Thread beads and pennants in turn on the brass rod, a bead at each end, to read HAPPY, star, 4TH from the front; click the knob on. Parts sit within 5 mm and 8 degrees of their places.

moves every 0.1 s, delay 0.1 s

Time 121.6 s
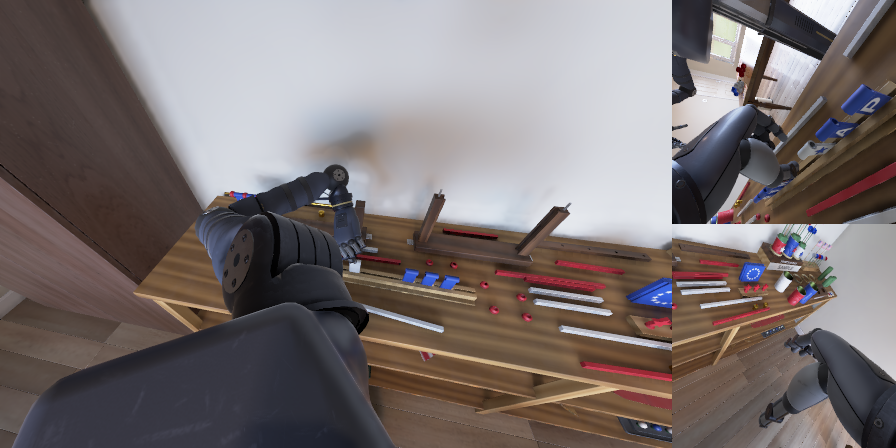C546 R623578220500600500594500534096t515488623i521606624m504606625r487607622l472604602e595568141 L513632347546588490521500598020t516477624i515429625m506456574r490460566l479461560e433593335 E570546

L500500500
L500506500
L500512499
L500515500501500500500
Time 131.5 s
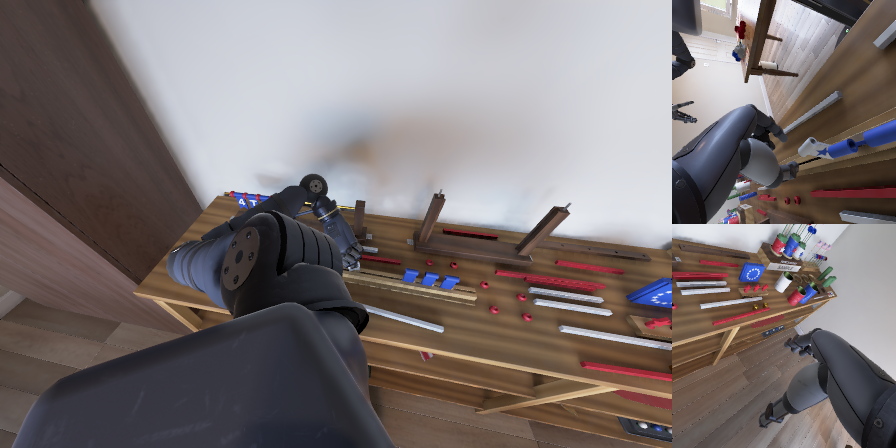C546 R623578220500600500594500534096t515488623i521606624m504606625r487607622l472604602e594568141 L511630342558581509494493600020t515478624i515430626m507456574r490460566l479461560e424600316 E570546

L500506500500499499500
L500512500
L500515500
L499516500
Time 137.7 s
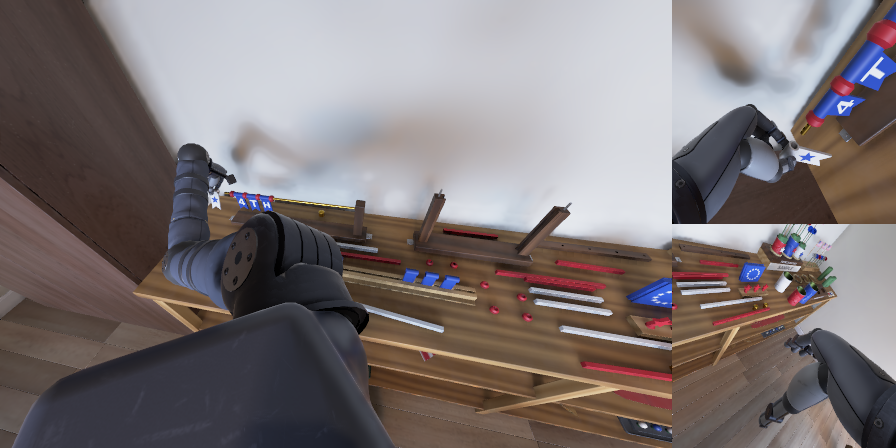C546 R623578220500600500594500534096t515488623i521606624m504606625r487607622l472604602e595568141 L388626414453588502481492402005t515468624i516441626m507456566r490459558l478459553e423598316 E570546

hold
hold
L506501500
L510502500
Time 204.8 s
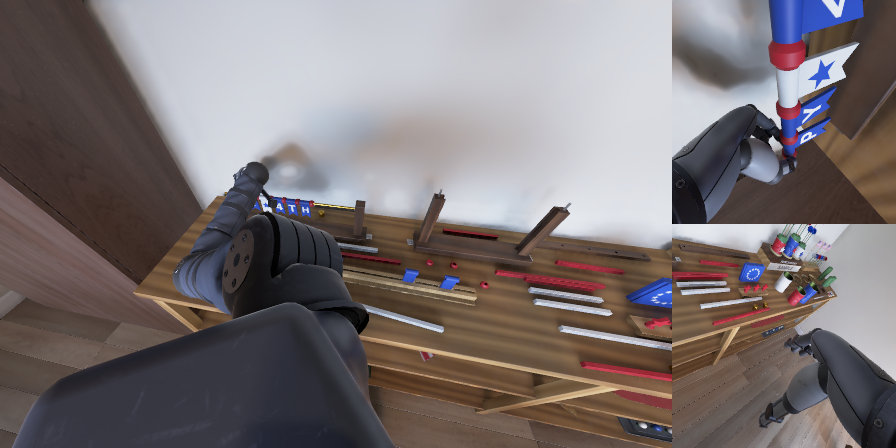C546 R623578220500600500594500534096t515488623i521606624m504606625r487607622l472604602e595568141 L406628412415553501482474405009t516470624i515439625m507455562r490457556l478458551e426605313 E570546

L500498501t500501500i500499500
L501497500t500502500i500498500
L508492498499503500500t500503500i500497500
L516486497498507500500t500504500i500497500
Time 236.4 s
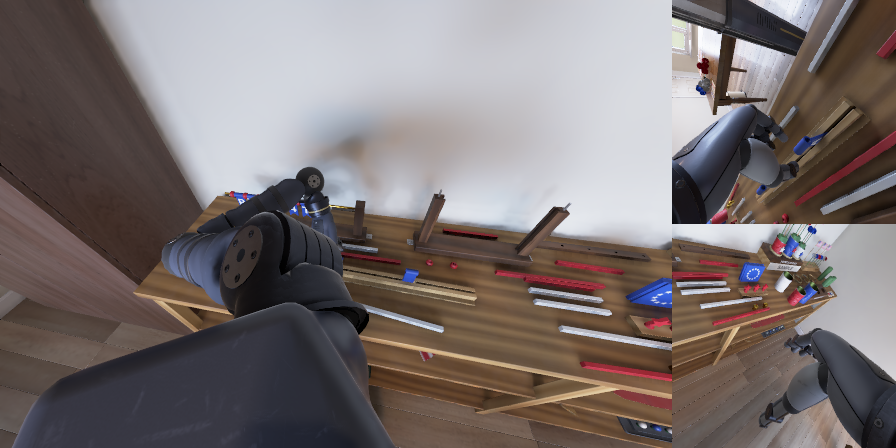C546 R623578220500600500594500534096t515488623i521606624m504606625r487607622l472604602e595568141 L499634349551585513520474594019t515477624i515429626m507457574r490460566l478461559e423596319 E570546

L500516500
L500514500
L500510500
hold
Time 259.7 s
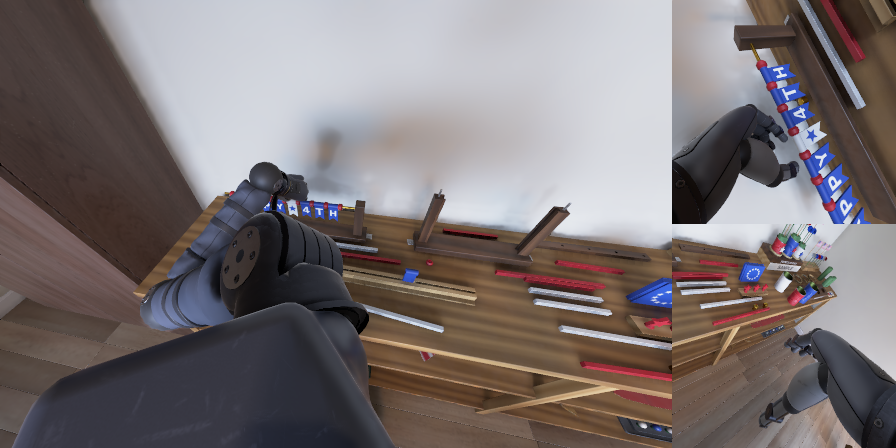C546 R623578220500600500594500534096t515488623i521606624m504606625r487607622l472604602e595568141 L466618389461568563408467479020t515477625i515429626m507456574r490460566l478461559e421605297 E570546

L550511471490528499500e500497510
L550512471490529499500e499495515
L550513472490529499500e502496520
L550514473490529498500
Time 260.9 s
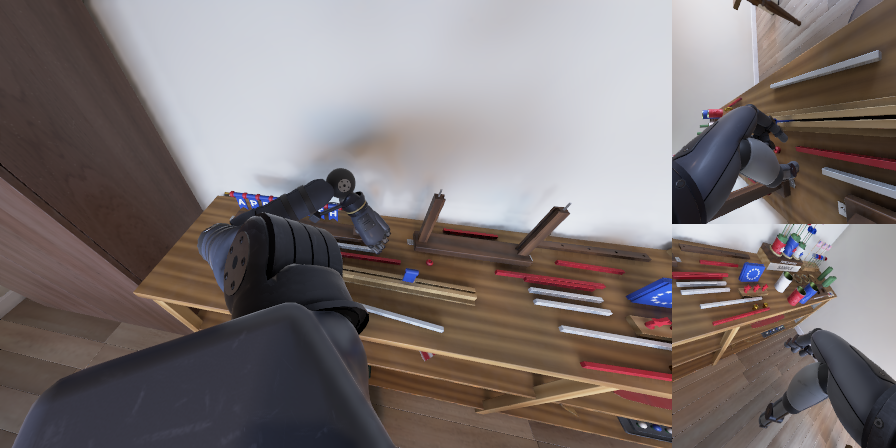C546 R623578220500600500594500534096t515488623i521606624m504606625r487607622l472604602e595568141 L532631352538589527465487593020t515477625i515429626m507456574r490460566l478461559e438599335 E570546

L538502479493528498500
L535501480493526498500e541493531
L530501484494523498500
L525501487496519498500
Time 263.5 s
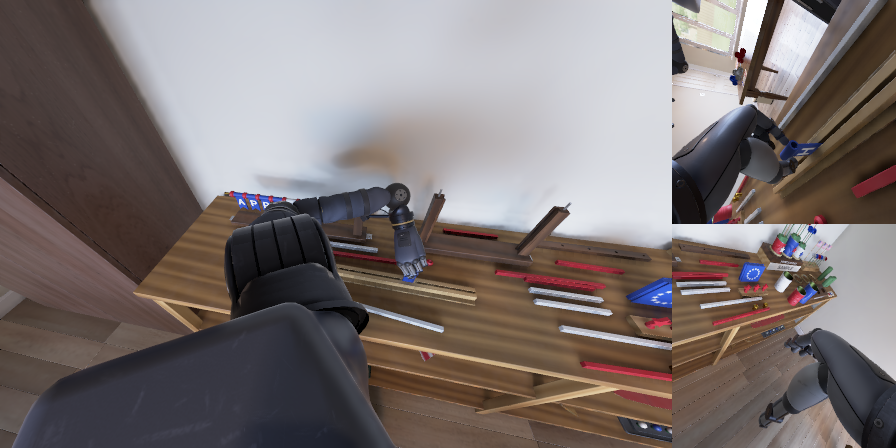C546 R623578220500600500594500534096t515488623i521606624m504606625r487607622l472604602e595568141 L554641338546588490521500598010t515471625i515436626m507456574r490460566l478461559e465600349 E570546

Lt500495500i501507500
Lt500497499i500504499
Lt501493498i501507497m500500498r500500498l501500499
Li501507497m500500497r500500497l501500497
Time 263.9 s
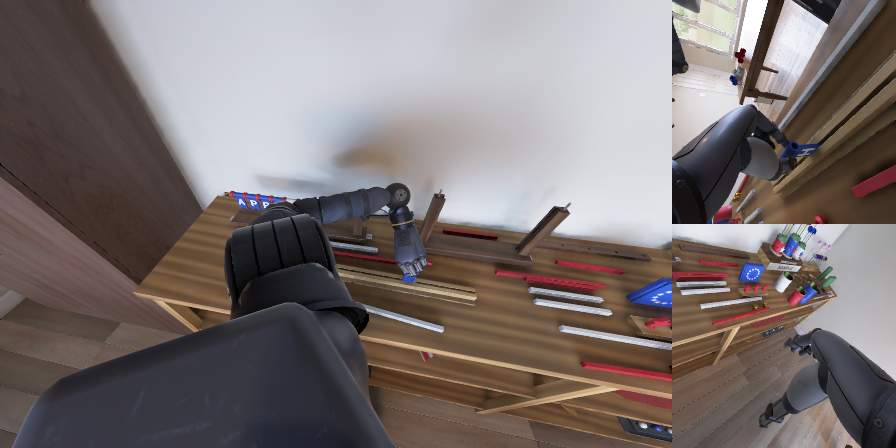C546 R623578220500600500594500534096t515488623i521606624m504606625r487607622l472604602e595568141 L554641338546588490521500598005t515469625i516441627m507456574r490460566l478461559e465600349 E570546

Lt501490498i502509498
Lm500500497r500500497
Lt500492498i501509498m500500497r500500497l500500498
hold
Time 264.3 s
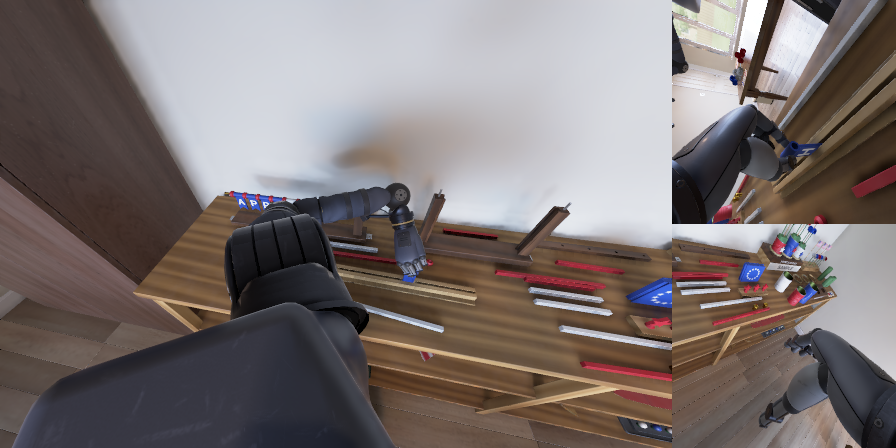C546 R623578220500600500594500534096t515488623i521606624m504606625r487607622l472604602e595568141 L554641338546588490521500598004t515468625i516441626m507456571r490460562l479461556e465600349 E570546

Li501509497m500500497r500499497l500499498
L500499500
L500496500t501492498m500500497l500499498
L500492500
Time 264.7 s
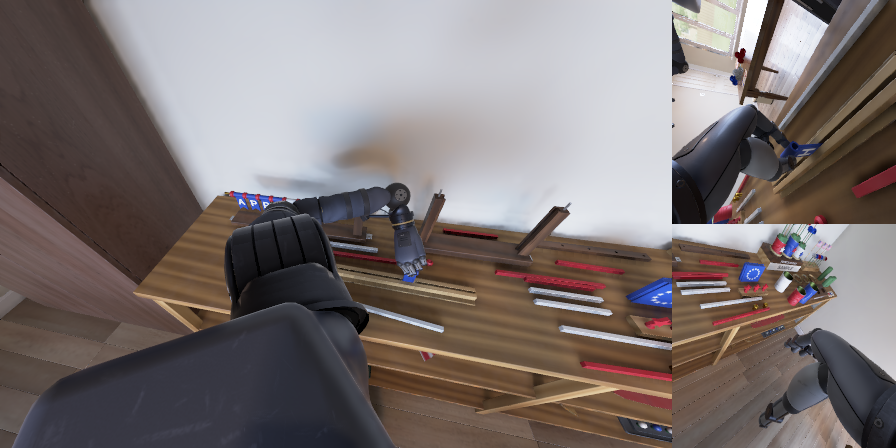C546 R623578220500600500594500534096t515488623i521606624m504606625r487607622l472604602e595568141 L554641338546588490521500598005t515468625i516442626m507456568r490459559l478460554e464599349 E570546

L499489500r500499499
L497488502500499501500
L494486504499497501500
L488485507499493501500
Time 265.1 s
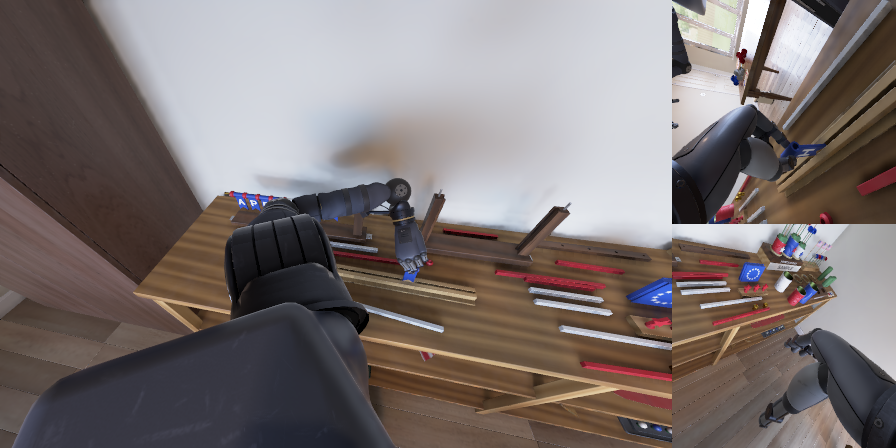C546 R623578220500600500594500534096t515488623i521606624m504606625r487607622l472604602e594568141 L553636339546589491519500598004t515468625i516442626m507456566r490459558l478459553e463597350 E570546

L482486510500490501500t501492498
L475488513500486501500t500497499m500499499
L469489516499482502500
L472493514499484502500t499499501i499500501m499501509r500501508l501502507
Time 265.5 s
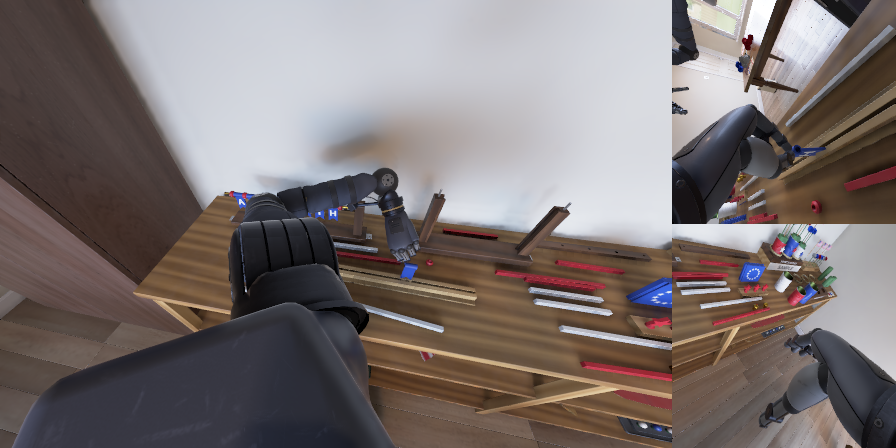C546 R623578220500600500594500534096t515488623i521606624m504606625r487607622l472604602e594568141 L544630344545589498501501600000t516461623i517449624m507456566r490458558l478459553e449593347 E570546

L485497507500492501500
Li500501501
Lt500496500m500499502
Lt500498500
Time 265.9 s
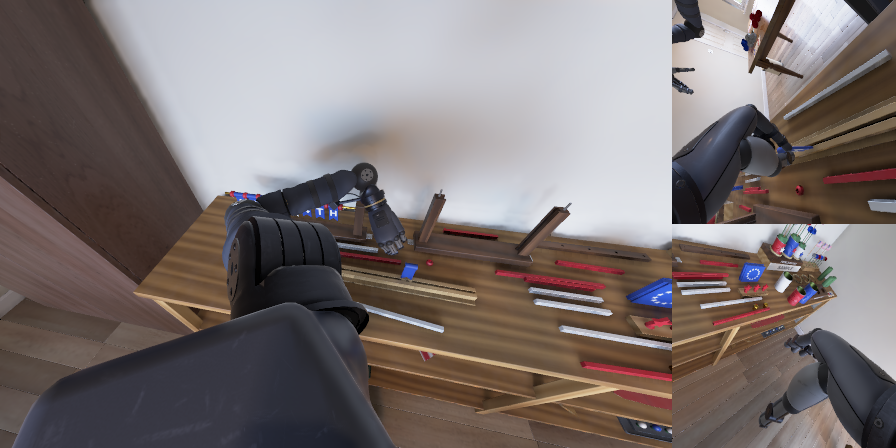C546 R623578220500600500594500534096t515488623i521606624m504606625r487607622l472604602e595568141 L538629347544590503490502599000t515461624i516448626m506457574r490459566l479461560e446594344 E570546

L500500500t501494498i501506498m500500498r500500498l500499498
Lt501493498i501508498m500500497l500500498
L503498498502502500500t501496499i501504499r500500498
L509496495505506500500t500506500i499493500m501500500r500501500
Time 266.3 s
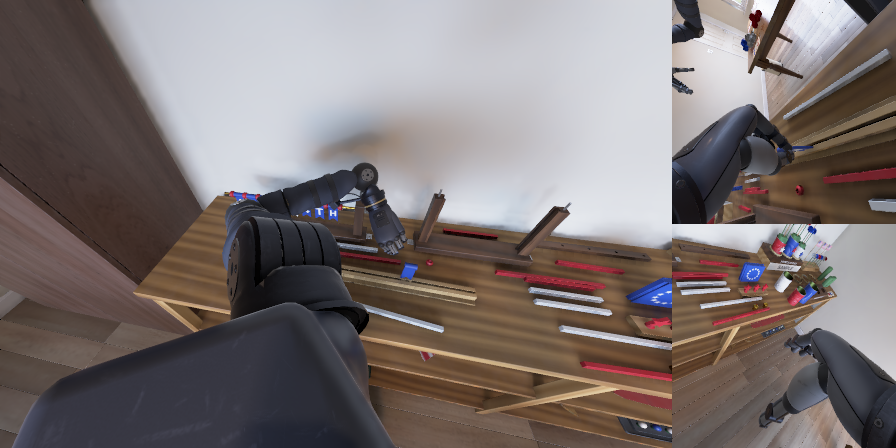C546 R624578220500600500594500534096t515488623i521606624m504606625r487607622l472604602e595568141 L538629347544590503491501600000t515460624i517449626m506457572r490459564l479461558e446594345 E570546

L514495492508509499500t500515500i498482500m500500502r500500502l500500501
L518496490510511499500t500516500i498481500m500500503
L519498488511513498500
L519499489511513497500l500500501
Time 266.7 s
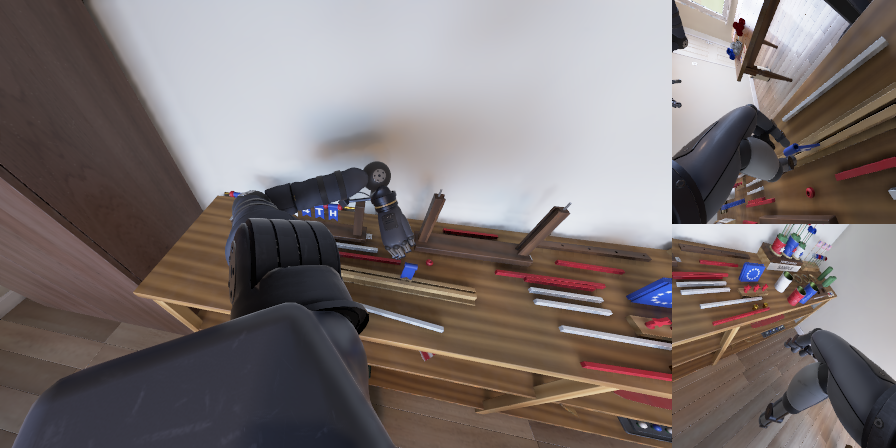C546 R623578220500600500594500534096t515488623i521606624m504606625r487607622l472604602e595568141 L545627343546589508505488599014t515474625i515433626m506456574r490460566l478461559e453589351 E570546

L517501490510511497500
L513503492507509497500t500501500
L508503495504506497500
hold
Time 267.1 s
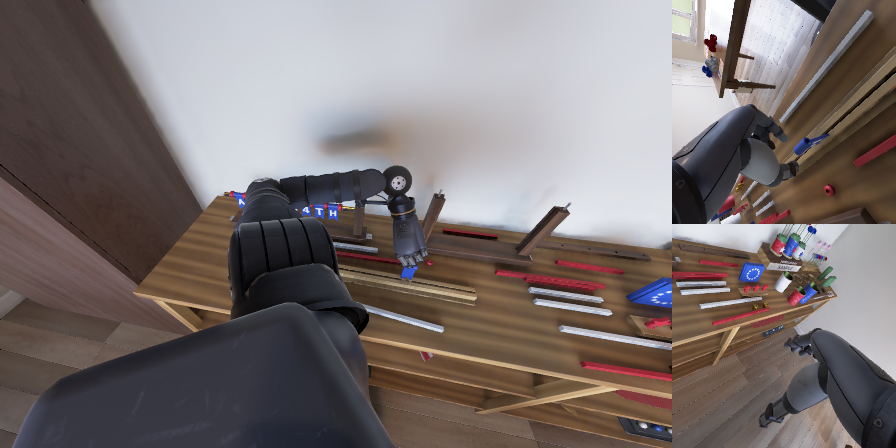C546 R623578220500600500594500534096t515488623i521606624m504606625r487607622l472604602e594568141 L552628339551585512520475595019t515477625i515430626m506456575r490459566l478461560e458586354 E570546

hold
L499506500
L500513500
L500516500500501500500
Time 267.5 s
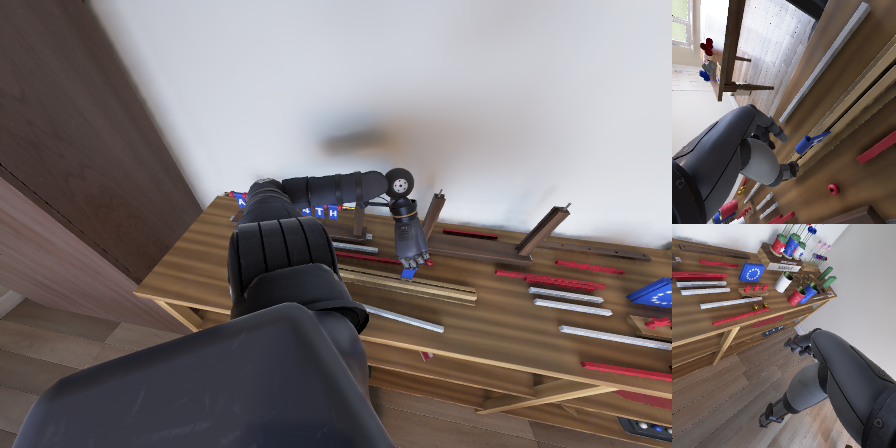C546 R623578220500600500594500534096t515488623i521606624m504606625r487607622l472604602e595568141 L552629339552584512520474594019t515477625i515430626m506456575r490459566l478461560e458587354 E570546

L500516500
L500514500
L500510500
hold
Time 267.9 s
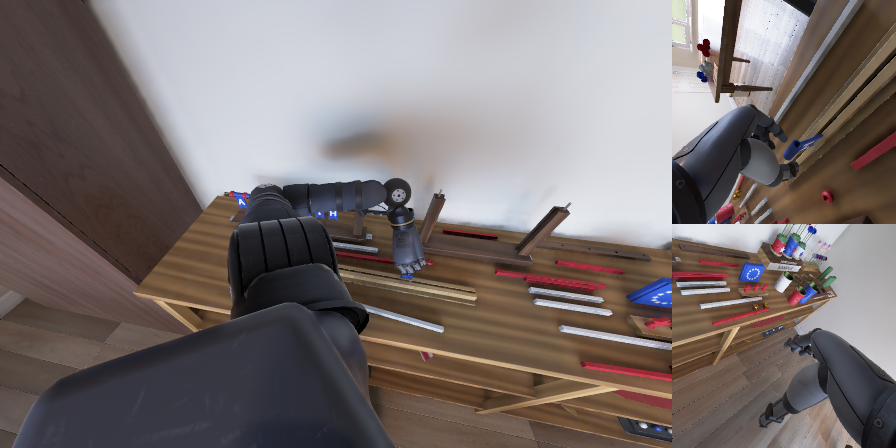C546 R623578220500600500594500534096t515488623i521606624m504606625r487607622l472604602e595568141 L552636339552584512521474594019t515477625i515430626m506456575r490459566l478461560e458590352 E570546

L500501500
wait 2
Lt500495500i500506500
Lt500494500
Li500507500
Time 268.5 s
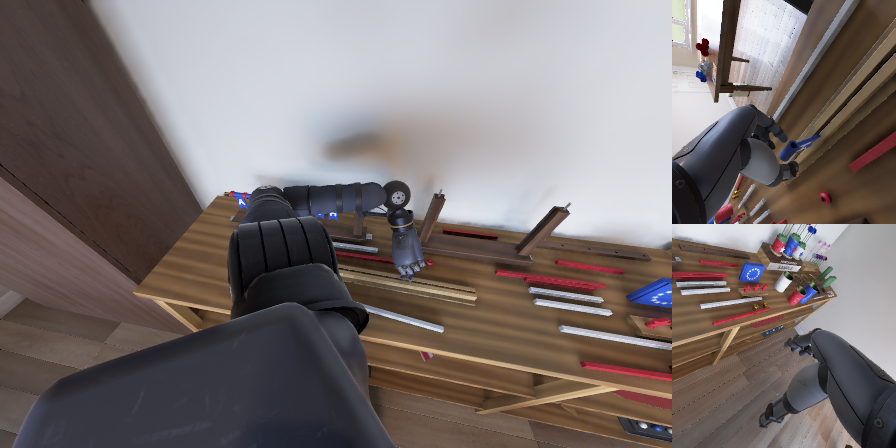C546 R623578220500600500594500534096t515488623i521606624m504606625r487607622l472604602e595568141 L552637339552584512521474594016t515475625i515432626m506456575r490459566l478461560e458590352 E570546

Lt500495500i501507500
Lt500496500i501507500
Lt500496500i501507500
Lt500495500i501507500
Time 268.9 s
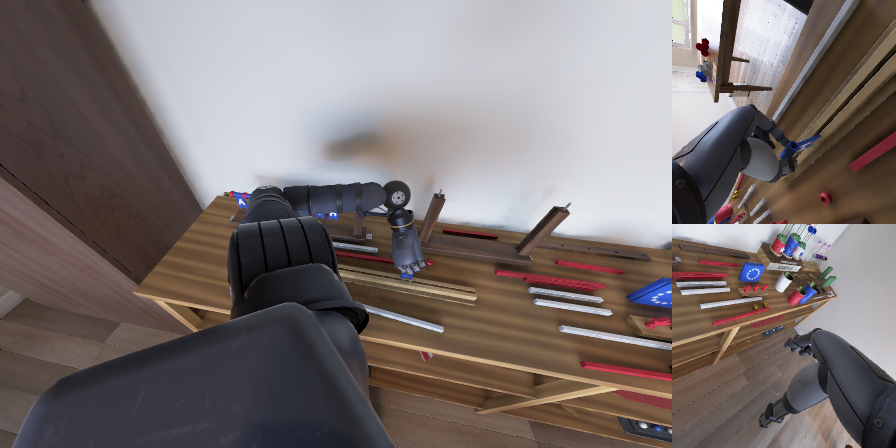C546 R623578220500600500594500534096t515488623i521606624m504606625r487607622l472604602e595568141 L552637339552584512521474594007t515469625i516440626m506456575r490459566l478461560e458590352 E570546

Lt500496499i500505498m500500499r500500499
Lt501493498i501507497m500500497r500500497l501500497
Lt501492497
Lt501489498i502509498m500500497r500500497
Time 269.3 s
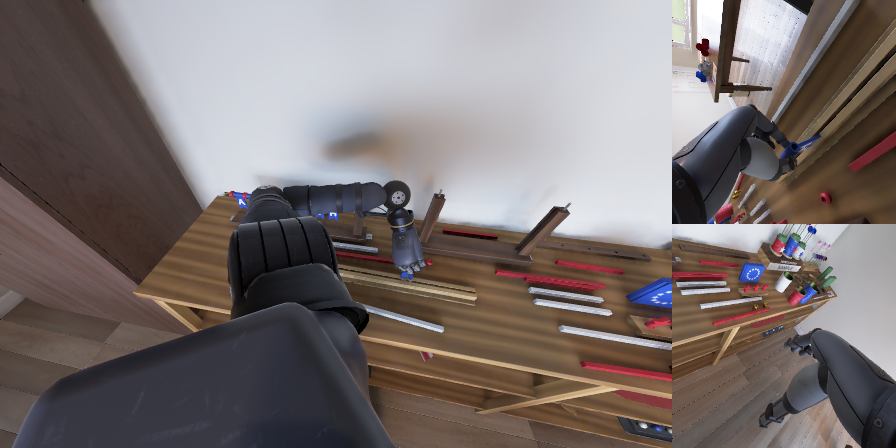C546 R623578220500600500594500534096t515488623i521606624m504606625r487607622l472604602e595568141 L552637339552584512521474594006t515469625i516442626m506456574r490459565l478461559e458590352 E570546

Lm500500497r500500497l501499497
Li501510498m500500497r500500497
hold
L500498500i501510497m500500497r500499498l500499498
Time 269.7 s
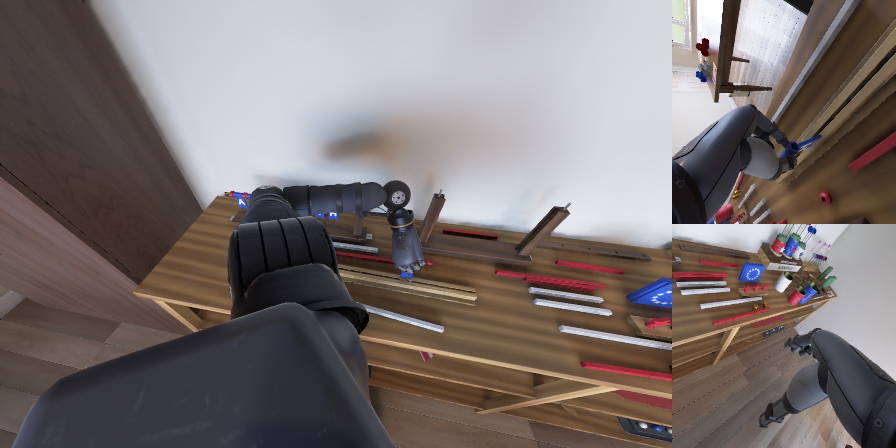C546 R623578220500600500594500534096t515488623i521606624m504606625r487607622l472604602e595568141 L552637339552584512521474594005t515468625i516441627m506456569r490460561l479460555e458590352 E570546

L500494500
L500490500
L499488500500499500500m500500498r499499498
L496486502500497501500
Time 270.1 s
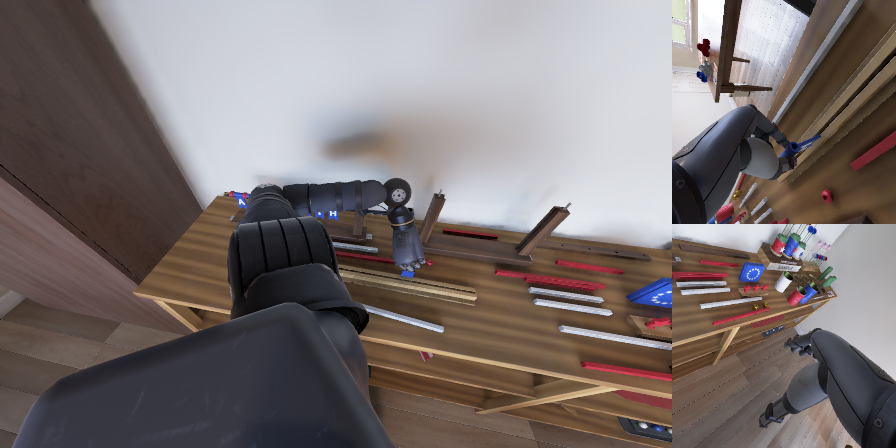C546 R623578220500600500594500534096t515488623i521606624m504606625r487607622l472604602e595568141 L552635339552585512521474594005t515468625i516442627m506456567r491459559l479459553e458589353 E570546

L491486504499494501500
L484487507499491501500
L478488509499487502500
L470491512499483503500
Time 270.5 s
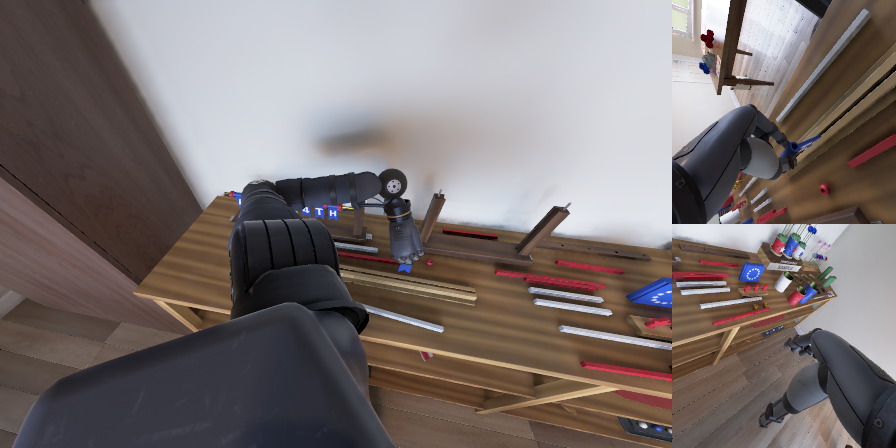C546 R623578220500600500594500534096t515488623i521606624m504606625r487607622l472604602e594568141 L548629341550585516513475596005t515468625i516442627m506456566r490458558l479459553e453587352 E570546

L463495516500479503500
L456498519500475504500
L451499521500472504500
L448500522500471504500
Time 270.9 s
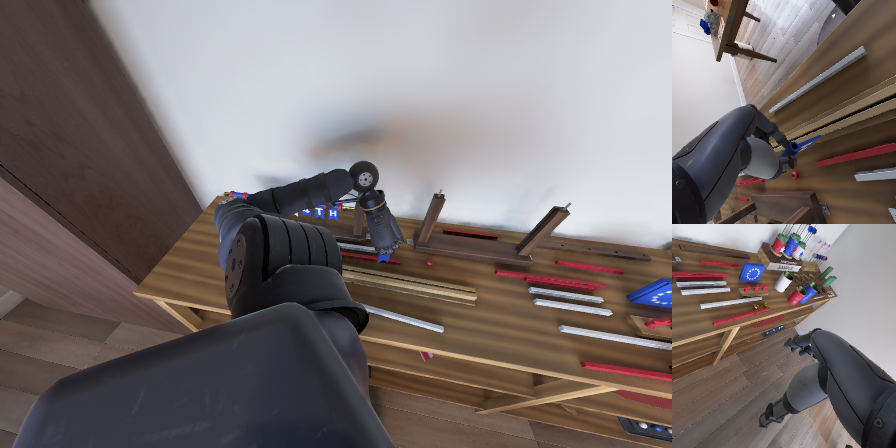C546 R623578220500600500594500534096t515488623i521606624m504606625r487607622l472604602e595568141 L529626350537588531479476595005t515468625i516442627m506456566r490458558l479459553e435595335 E570546

L446501523500470504500
L445500523500470504500
L445499523501470503500
L444498522501470502500
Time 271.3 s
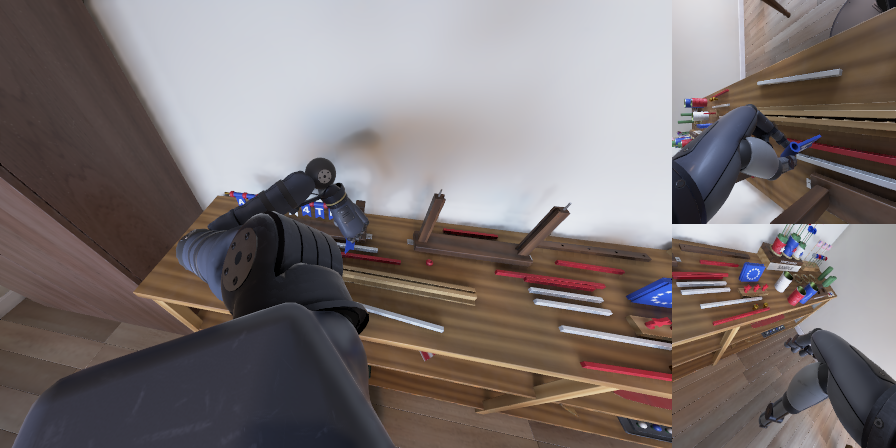C546 R623578220500600500594500534096t515488623i521606624m504606625r487607622l472604602e595568141 L504626361515589542441474576005t515468625i516442627m506456566r490458558l479459553e423598316 E570546

L442497522500470502500e491510464
L442496520500471502500e498515468
L442496519500471501500e498509472
L441497518500471501500e495501477
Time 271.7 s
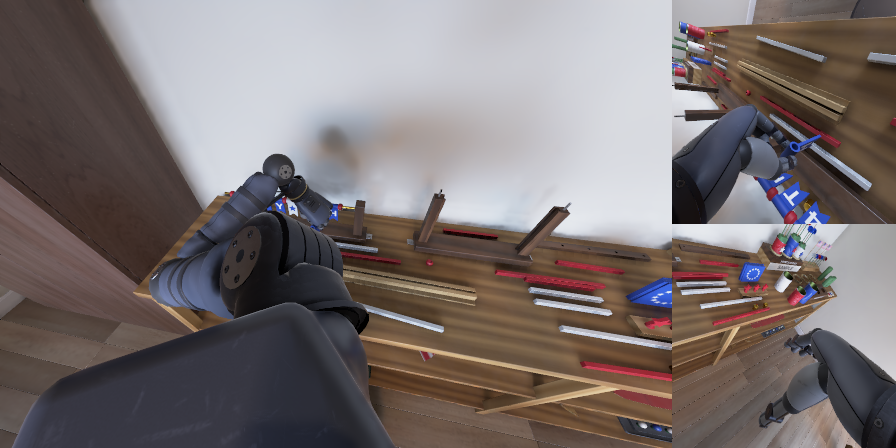C546 R623578220500600500594500534096t515488623i521606624m504606625r487607622l472604602e595568141 L478624370494589545414472543005t515468625i516442627m506456566r490458558l479459553e420602302 E570546

L440497516499472501500e494498481
L440497515499472501500
L440497516500472502500
L440497518500471502500
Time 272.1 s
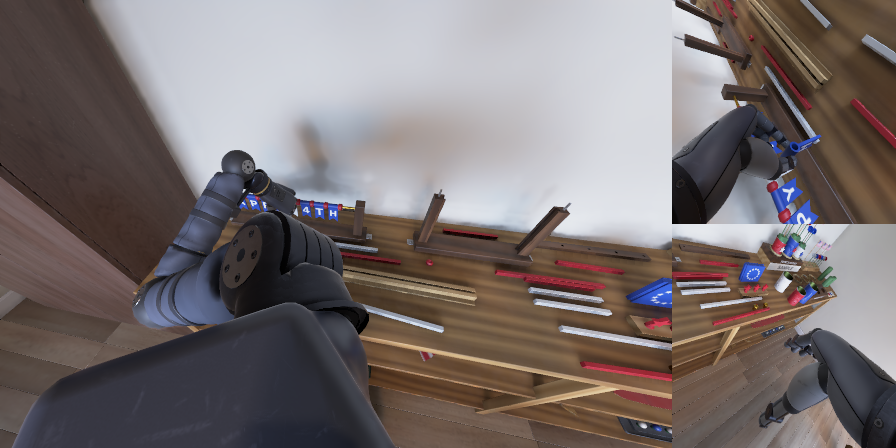C546 R623578220500600500594500534096t515488623i521606624m504606625r487607622l472604602e595568141 L450622377475590536404472502005t515468625i516442627m506456566r490458558l479459553e417601295 E570546

L441496520501471502500e504505505
L444497522501471503500e507507512
L447498525501471503500e502498516
L448497529502470503500
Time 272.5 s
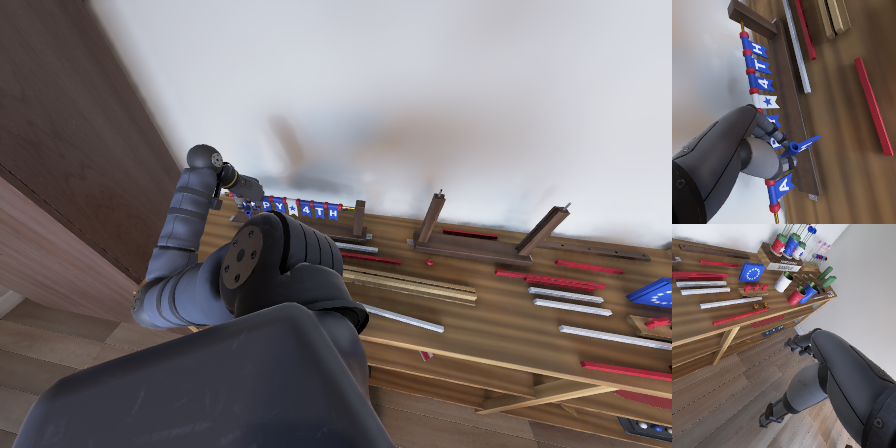C546 R623578220500600500594500534096t515488623i521606624m504606625r487607622l472604602e595568141 L423621386459589522413469460005t515468625i516442627m506456566r490458558l479459553e418601299 E570546

L451497532503470503500
L455498534503470503500
L460501536504471503500
L467505536504473503500
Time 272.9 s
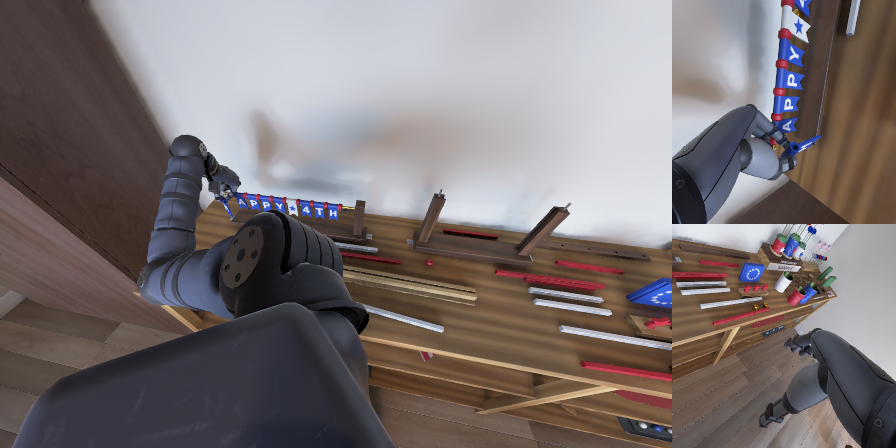C546 R624578220500600500594500534096t515488623i521606624m504606625r487607622l472604602e595568141 L401619399450587503441469425005t515468625i516442627m506456566r490458558l479459553e418596311 E570546

L473509533504476503500
L480510528504480502500
L486511523504484502500
L493512517503488502500
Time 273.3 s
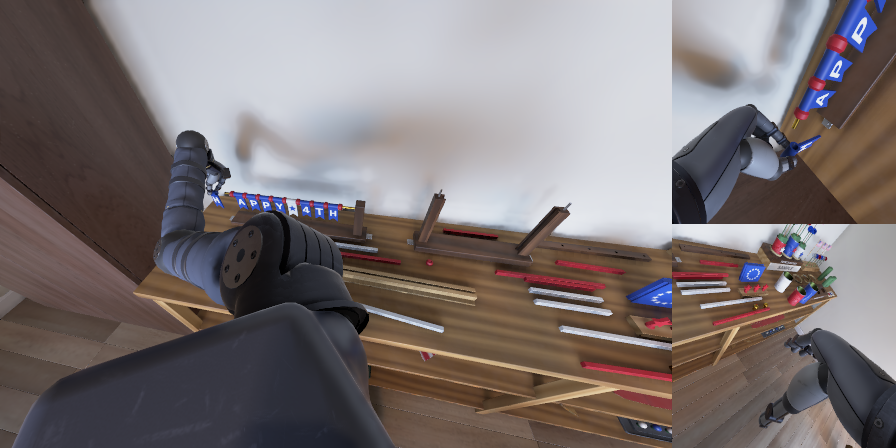C546 R623578220500600500594500534096t515488623i521606624m504606625r487607622l472604602e595568140 L390623411450586490472473408005t515468625i516442627m506456566r490458558l479459553e422592322 E570546

L498512512502492501500
L500507507501496501500
hold
hold
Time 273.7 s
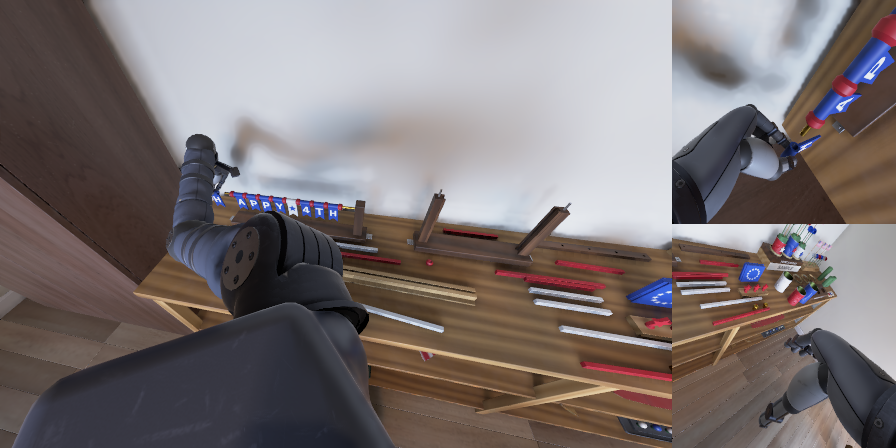C546 R623578220500600500594500534096t515488623i521606624m504606625r487607622l472604602e595568141 L388627415450585486482474405005t515468625i516442627m506456566r490458558l479459553e424592325 E570546

hold
L506501500
L511501501
L512501500
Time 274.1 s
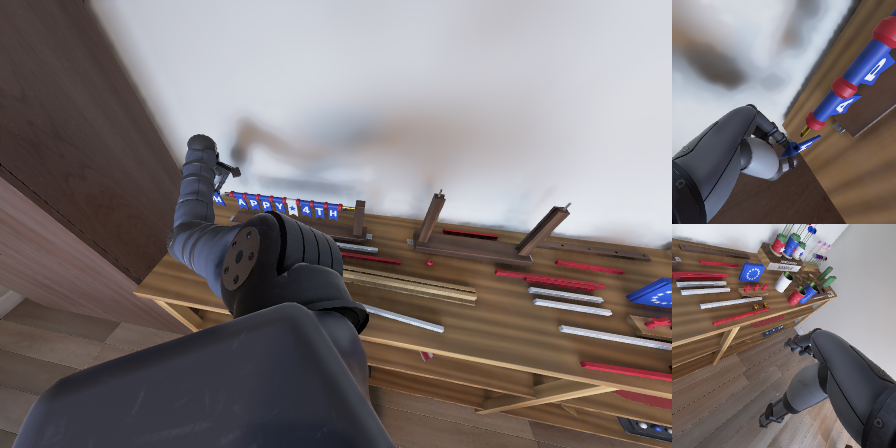C546 R623578220500600500594500534096t515488623i521606624m504606625r487607622l472604602e595568141 L390627416450585486482474405005t515468625i516442627m506456566r490458558l479459553e424593324 E570546

L511500498
L510500498
L510500498
L515500497
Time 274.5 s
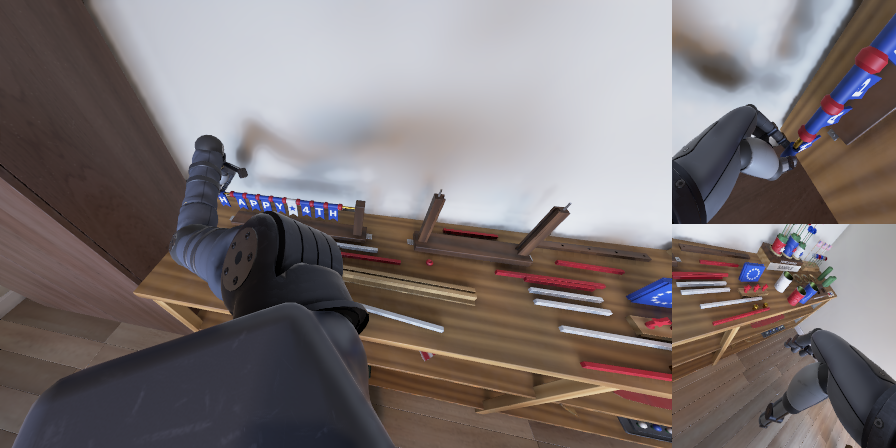C546 R623578220500600500594500534096t515488623i521606624m504606625r487607622l472604602e595568141 L395627415450585487482474405005t515468625i516442627m506456566r490458558l479459553e425595323 E570546

L521500496
L524500496
L525501496t503490497i501509497
L521500496
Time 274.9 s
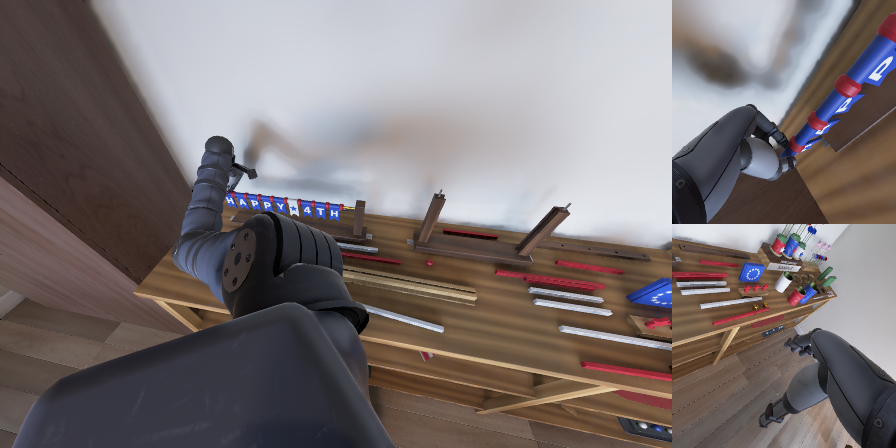C546 R623578220500600500594500534096t515488623i521606624m504606625r487607622l472604602e595568141 L404627413449585487482475405005t514469625i516442626m506456566r490458558l479459553e426598321 E570546

L514500497
L506501499
hold
L500500500
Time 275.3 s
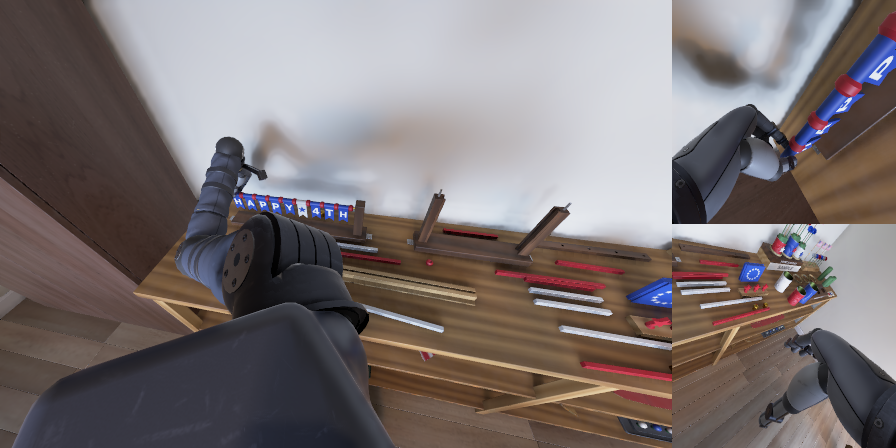C546 R623578220500600500594500534096t515488623i521606624m504606625r487607622l472604602e595568141 L409627412450585487482474405005t515469625i516442626m506456566r490458558l479459553e426600321 E570546

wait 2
Lt501492498i501506498
L500499500t500497499i500502499
L500499501t500501500i500499500
L501498501t500502500i500498500
L506493499500499499500t500503500i499497500
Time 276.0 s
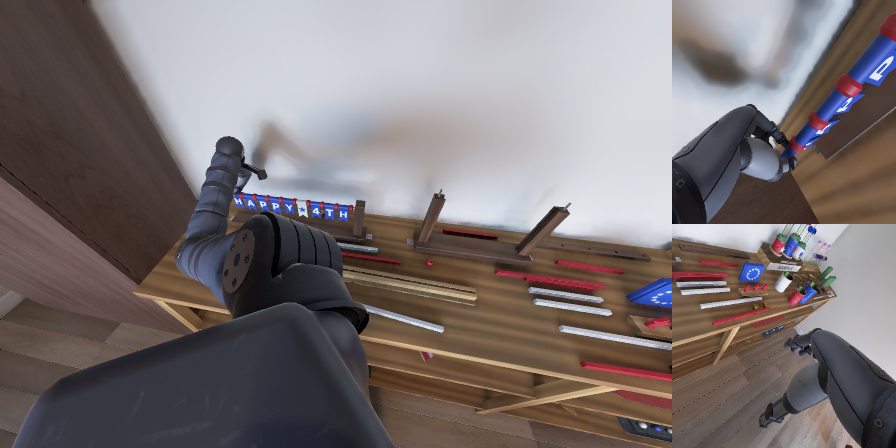C546 R623578220500600500594500534096t515488623i521606624m504606625r487607622l472604602e595568141 L409627412450585486482474405007t515470625i516441626m506456566r490458558l479459553e426599321 E570546

L513488498501499498500t500504500i499496500
L522485496502498496500t500510499i499488499m500500502r500500502l500501502
L529484493503496495500t500508499i500488499m500499504r500500504l500501504
L537484489504495494500t500505499i500491499m500500504r500501504
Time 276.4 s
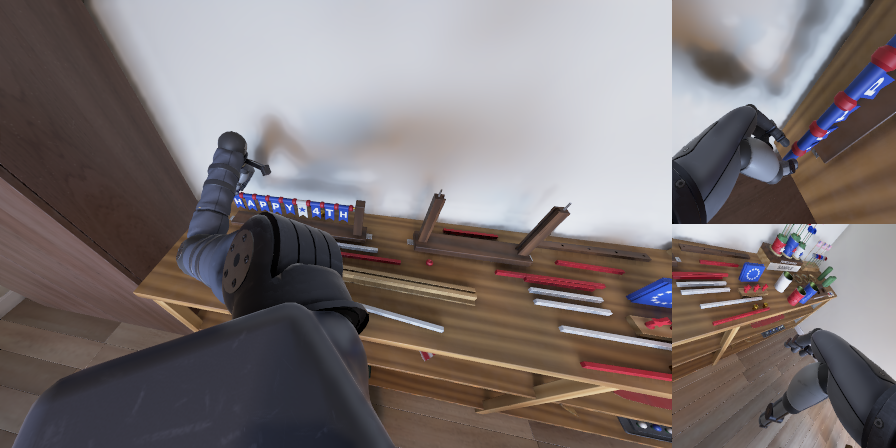C546 R623578220500600500594500534096t515488623i521606624m504606625r487607622l472604602e595568141 L416621411454588487483477404017t515477625i515433626m506456567r490458559l479460554e428601321 E570546

L544484486504495492500t500501500m500499504r500500503l500500503
L551485484504494490500m500500502r500500502
L556487482505494490500m500501504r500500502l500500502
L559491479505494489500i500501500r500500502
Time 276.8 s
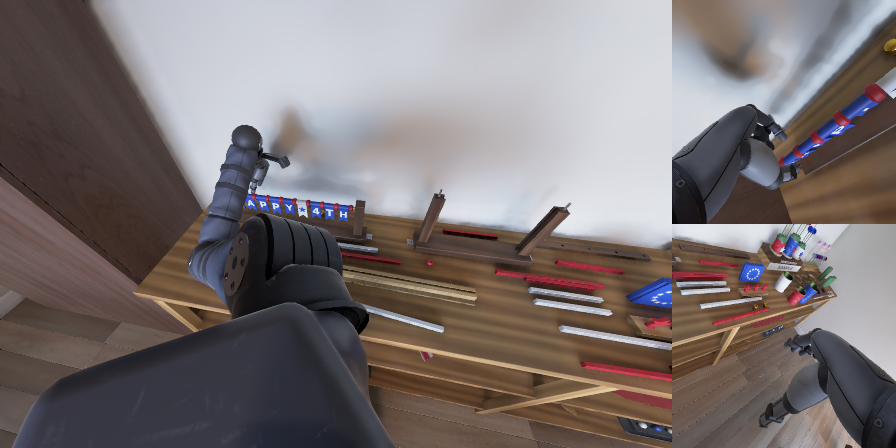C546 R623578220500600500594500534096t515488623i521606624m504606625r487607622l472604602e595568141 L438615405466594491489486402023t515479624i515427625m506456571r490459563l478460558e433607320 E570546

L559494478505494488500
L559496478505495488500m500500501r500501501
L559498478505495488500r500501501l501501501
L559499478505495488500
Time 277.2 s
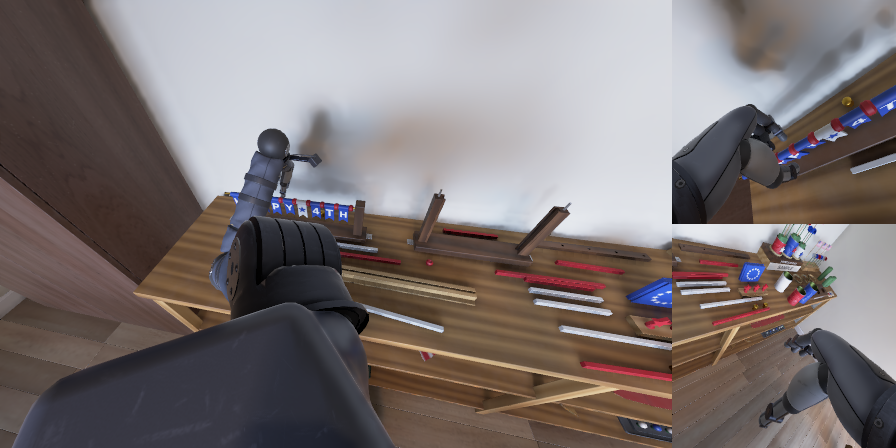C546 R623578220500600500594500534096t515488623i521606624m504606625r487607622l472604602e595568141 L464612395483599497496496400022t515479624i515428625m506457574r490459565l478460559e443616319 E570546

L560500478504496488500
L560501479503496488500
L559502480502496487500
L559505480502496487500
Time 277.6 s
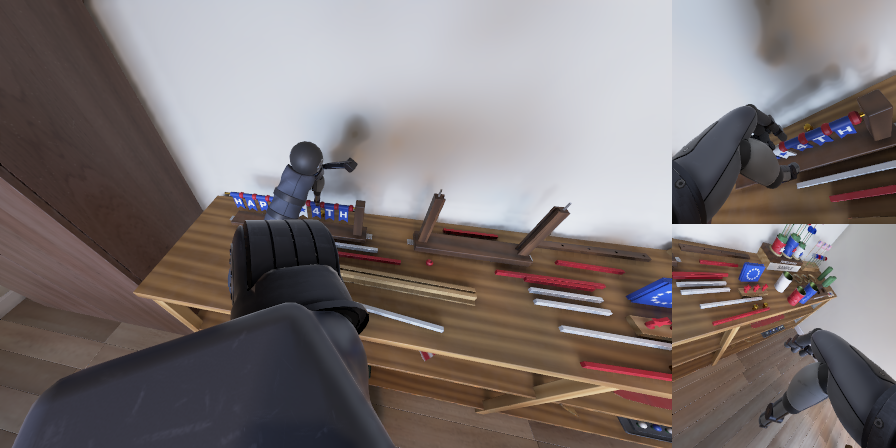C546 R623578220500600500594500534096t515488623i521606624m504606625r487607622l472604602e595568141 L491613386502600503503503400022t515479624i515428625m506457574r490460566l479461560e455623318 E570546

L559506480501496487500e528513495
L558508480500496487500
L557511481500496488500
L558514481500495488500
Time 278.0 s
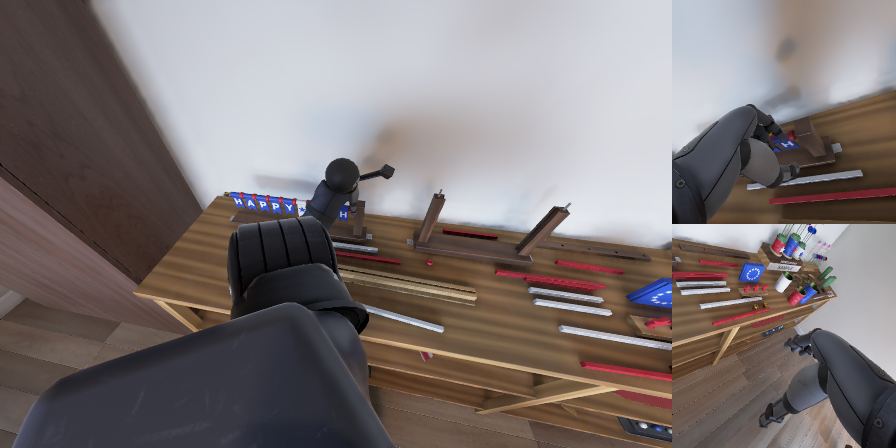C546 R623578220500600500594500534096t515488623i521606624m504606625r487607622l472604602e595568141 L515615378518598505509503400022t515479624i515428625m506457574r490460566l479461560e465627316 E570546

L557517481500495488500
L556521481501495489500
L555524480501494490500e522509477
L553528480501494491500e511504486
